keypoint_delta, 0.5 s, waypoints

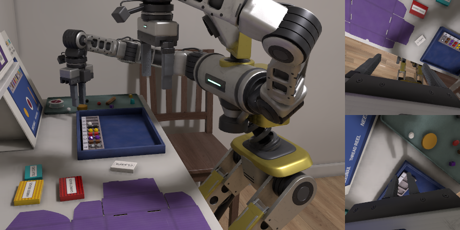R -307 389 1240, 0 100 0, 48 0 88, 24. L -31 193 810, 0 100 0, -40 0 92, 110. Base. Camera 456, 1 33 95, 100 -2 0

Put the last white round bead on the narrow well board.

R458501561481501518517501483 L500500500 B500500500
